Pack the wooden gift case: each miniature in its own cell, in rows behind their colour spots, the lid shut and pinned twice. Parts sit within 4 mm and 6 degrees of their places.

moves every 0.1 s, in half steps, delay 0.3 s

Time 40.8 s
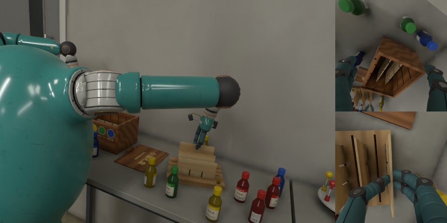C517 R548607496484598509509493599000t500492645i512509646m488508646e546532420 L406583536526597500501500600126t500575645i512426647m488426647e318525522

R410448535497466503500
R404458536497462503500
R398464538499462502500e480486555
R398466536499462502500e476484558
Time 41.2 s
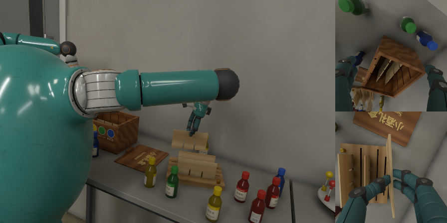C517 R535593500481598504491494599000t500492645i512508646m488508646e544526424 L406583536526597500501500600126t500575645i512426647m488426647e318525522

R398466536499462502500e471488564
R400470535497462503500e468494567
R400466537499462502500e460490569
R398466538499462502500e455490572
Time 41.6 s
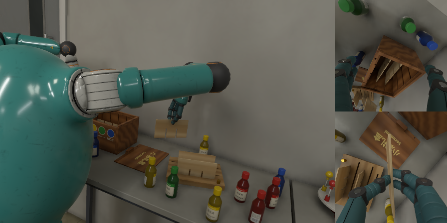C517 R513586508480598497464495593000t500492645i512508646m488508646e539524437 L406583536526597500501500600126t500575645i512426647m488426647e318525522

R398464538499462502500e447490572
R398470536497462503500e441492572
R398464536499462502500
R400468535499462502500
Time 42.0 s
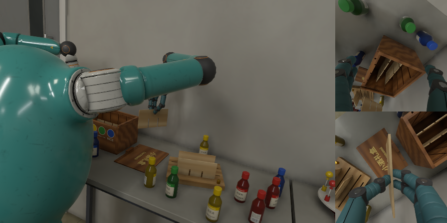C517 R494580515480598491442495581000t500492645i512508646m488508646e533522448 L406583536526597500501500600126t500575645i512426647m488426647e318525522

R400468535499462502500
R401472533499464502500
R415490529499468502500
R435512521499476502500e437504535
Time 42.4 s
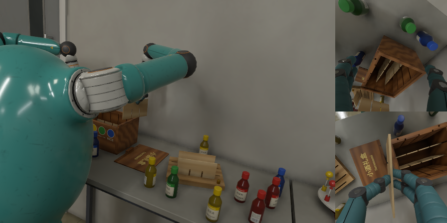C517 R470572523482597483419495559000t500492645i512508646m488508646e514520467 L406583536526597500501500600126t500575645i512426647m488426647e318525522

R464528514500486500500e466508519
R487532506
R498524501
R500506500
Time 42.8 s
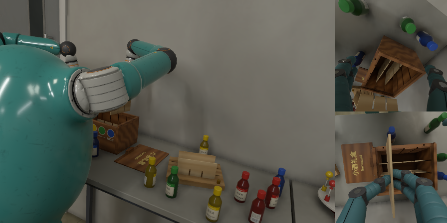C517 R456572528485597479410495543000t500492645i512508646m488508646e500520475 L406583536526597500501500600126t500575645i512426647m488426647e318525522

hold
hold
R503504503502500508500
R505508505506502513500
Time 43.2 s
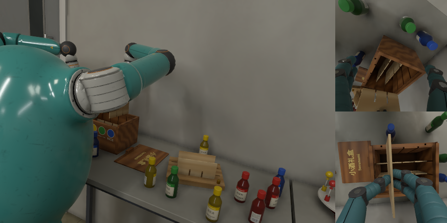C517 R456576528485597479410495543000t500492645i512508646m488508646e501522475 L406583536526597500501500600126t500575645i512426647m488426647e318525522

R505516503505502511500
R501520502
R498520501501500502500
R500518500
